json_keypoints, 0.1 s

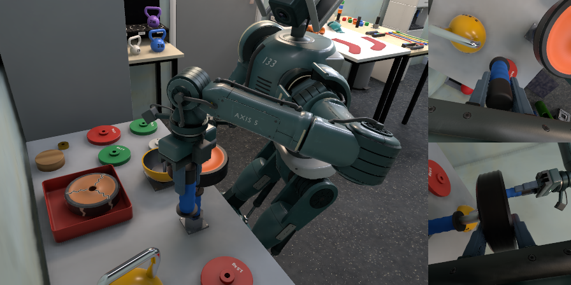R 324 189 998, 26 97 -1, 0 1 100, 40. L 380 393 1063, 0 0 -100, -76 -64 0, 32. Base. Camera 441 909 1507, -17 -82 -55, -98 17 6
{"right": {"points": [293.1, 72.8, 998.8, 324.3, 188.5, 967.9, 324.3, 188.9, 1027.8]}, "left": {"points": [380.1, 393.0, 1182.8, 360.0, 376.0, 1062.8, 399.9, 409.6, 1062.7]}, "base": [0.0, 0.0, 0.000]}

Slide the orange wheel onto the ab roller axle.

{"right": {"points": [294.6, 74.3, 994.7, 325.8, 190.2, 969.8, 325.7, 190.2, 1019.6]}, "left": {"points": [379.9, 392.9, 1183.2, 372.2, 386.2, 1063.2, 387.4, 399.1, 1063.2]}, "base": [0.1, 0.0, 0.000]}
